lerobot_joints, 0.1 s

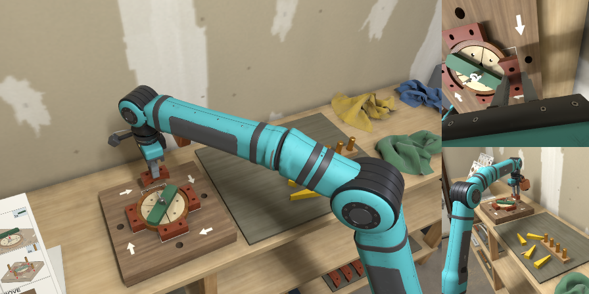R joints -55 20 71 0 88 124, 521 654 985, 0 -1 -100, 93 35 0, 23. Camera -212 538 1710, 74 -8 -67, -11 -99 -1
{"j1.pos": -54.9, "j2.pos": 20.1, "j3.pos": 71.4, "j4.pos": -0.2, "j5.pos": 88.4, "j6.pos": 124.2, "grip.pos": 21}

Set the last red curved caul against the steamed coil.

{"j1.pos": -55.4, "j2.pos": 20.5, "j3.pos": 72.5, "j4.pos": -0.2, "j5.pos": 86.5, "j6.pos": 126.2, "grip.pos": 0}
